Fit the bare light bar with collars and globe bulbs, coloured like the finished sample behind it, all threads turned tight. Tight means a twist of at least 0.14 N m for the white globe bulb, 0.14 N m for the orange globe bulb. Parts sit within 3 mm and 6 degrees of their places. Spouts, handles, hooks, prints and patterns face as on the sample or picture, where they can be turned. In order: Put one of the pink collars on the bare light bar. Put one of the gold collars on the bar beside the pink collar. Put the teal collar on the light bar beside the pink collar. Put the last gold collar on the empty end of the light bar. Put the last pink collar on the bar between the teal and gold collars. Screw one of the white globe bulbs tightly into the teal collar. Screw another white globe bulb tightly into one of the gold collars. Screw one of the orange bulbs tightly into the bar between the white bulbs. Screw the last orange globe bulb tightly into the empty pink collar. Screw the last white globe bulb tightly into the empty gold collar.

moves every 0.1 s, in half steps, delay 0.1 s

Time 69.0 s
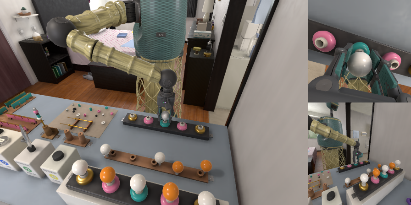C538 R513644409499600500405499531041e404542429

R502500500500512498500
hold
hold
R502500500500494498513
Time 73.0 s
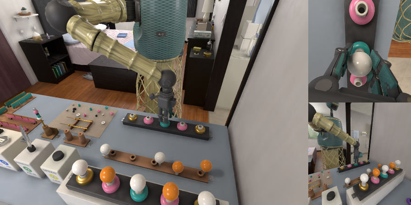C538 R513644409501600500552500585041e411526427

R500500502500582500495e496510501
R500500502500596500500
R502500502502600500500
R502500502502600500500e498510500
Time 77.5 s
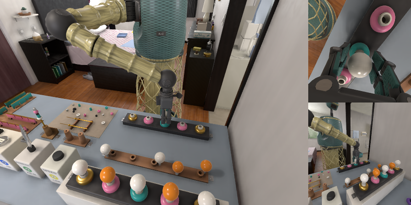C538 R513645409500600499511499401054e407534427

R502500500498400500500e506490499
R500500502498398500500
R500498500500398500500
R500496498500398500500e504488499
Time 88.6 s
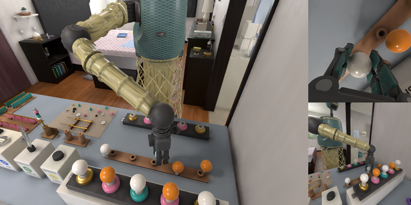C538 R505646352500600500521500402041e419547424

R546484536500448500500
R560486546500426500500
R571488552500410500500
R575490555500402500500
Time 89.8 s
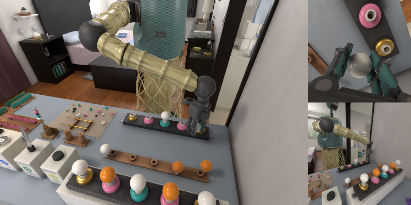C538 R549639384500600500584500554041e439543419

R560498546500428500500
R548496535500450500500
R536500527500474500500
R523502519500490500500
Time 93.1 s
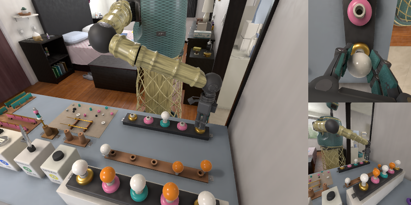C538 R559643397500600499558501582041e448544419

R504500501504594497500
R504500501504602497500e496512501
R504500501504604497500
R504500501502604498500e494514501
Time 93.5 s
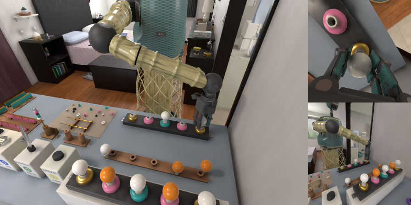C538 R559643397499600500597501526041e449545419

R504500501502606498500
R504500501502604498500
R504500499502604498500e490514503
R502500500500604498500
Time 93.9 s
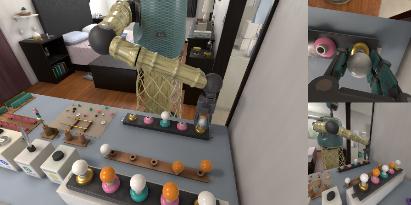C538 R559643397499600501581501442041e448548419

R502500500500604498500
R502500500500604498500
R502500500500604500500
R502500500500604500500e496512501
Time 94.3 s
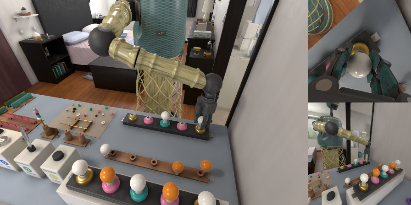C538 R559644397500600501517501401041e448549419

R502500500500604500500
R502500500502602500500
R502500500502604500500
R502500502502604502500e498514502
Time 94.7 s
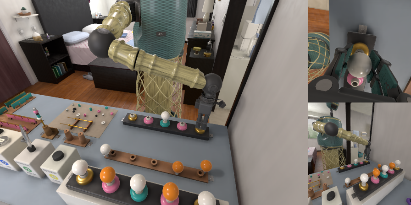C538 R559644397501600500451501413041e447550419

R500500502502604500500
R500500502502604500500
R500500502502604500500
R502500502502604500500e496518503
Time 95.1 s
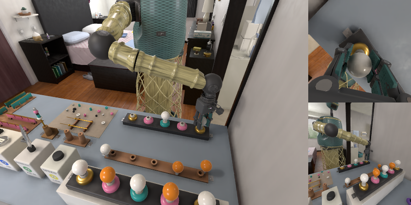C538 R559644397500600500404500473041e446552420

R502500502502600500500
R502500502502584500500
R502500502502562500500
R502500502502534500500
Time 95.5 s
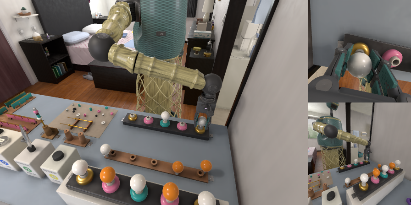C538 R559644397500600500408500539041e446555420

hold
hold
R500500500500500500500
hold
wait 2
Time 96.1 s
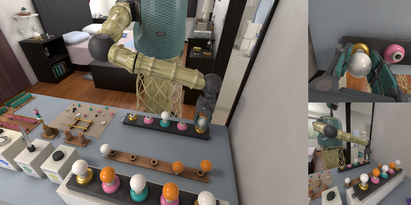C538 R559644397501600500412500548041e445555420

R502500502500494500513
R502500502500484500500
R502500502500462500500
R500500500500438500500
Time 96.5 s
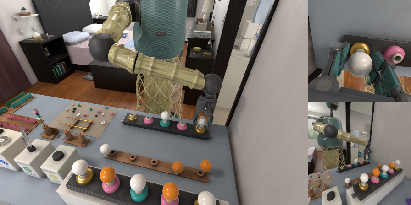C538 R559644397500600501408500540054e446555420

R500500500500418500500
R502500500500406498500
R502500500500402498500e498498500
R500500500498398498500
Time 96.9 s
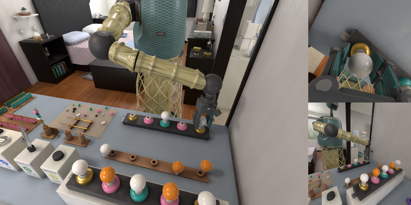C538 R560644397501600501402501478054e446552420

R498500502498398500500
R500498502498400500500
R502498500500398498500
R500500500500398498500e498498500
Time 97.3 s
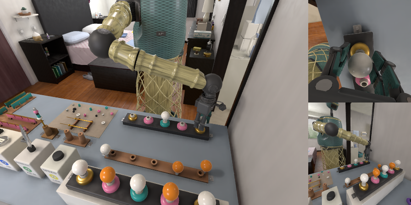C538 R560644397501600501453501412054e447550419

R498500500498400500500
R500500502498400500500
R502500502500398500500
R500500500500398500500e498500500
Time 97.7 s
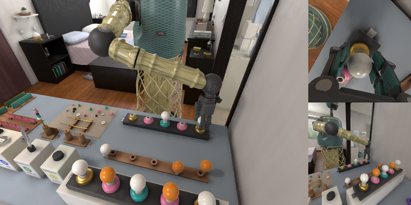C538 R559644397500600501517500401054e447549419

R500498500500398498500
R500500500500400498500
R500498500498400500500
R500498500498398500500
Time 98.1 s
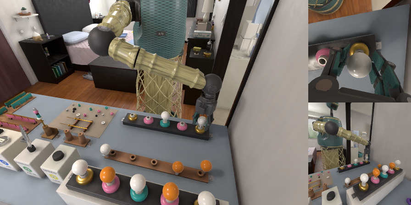C538 R559644397501600501580500441054e447548419

R500500500500398498500e498500500
R500502500500400498500
R500500500498400500500
R500498500498400500500
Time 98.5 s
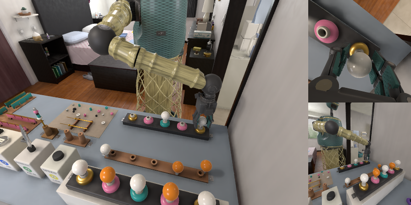C538 R559644397501600501598499522054e448546419

R502500502500398500500e498500500
R500500502500402498500
R498500500500418498500
R500498498498438500500
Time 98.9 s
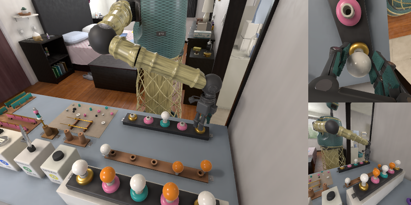C538 R559644397501600501565499576054e448546419

R502500500498466500500
R502500502500490500500
hold
hold
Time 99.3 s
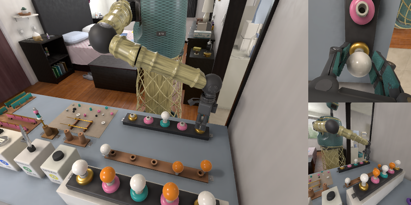C538 R559644397501600501547499588054e448545419

R500498500500506500483
R500498500500516500500
R500500500500538500500
R500500502500560500500
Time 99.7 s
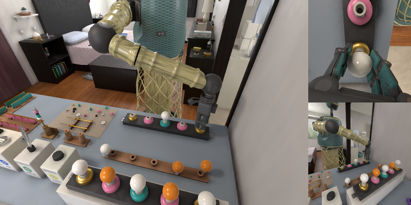C538 R559644397501600501555499583041e448545419

R500500502500580502500e502506500
R500500502502594502495
R500500502502602500500
R500500502502602502500
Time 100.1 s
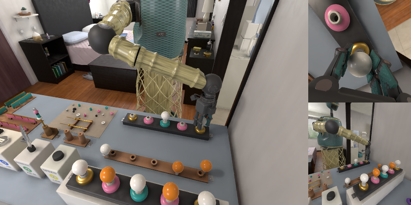C538 R559644397501600501594499535041e448546419

R502500502502600502500e496512503
R502500502502600500500
R502500502502602502500
R502500502502602502500
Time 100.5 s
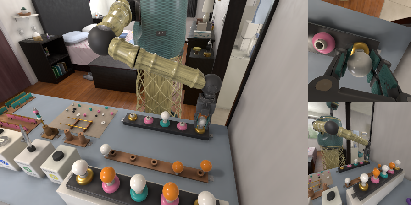C538 R559644397501600500592499461041e447547419

R502500502502600502500
R502500502502602502500e502508500
R502500502502602502500
R502500502504600501500
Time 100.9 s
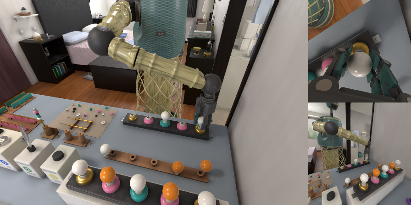C538 R559644397501600499539499408041e447548419

R502500502504600501500e500514502
R502500502504602501500
R502500502506602499500
R502500502506602499500
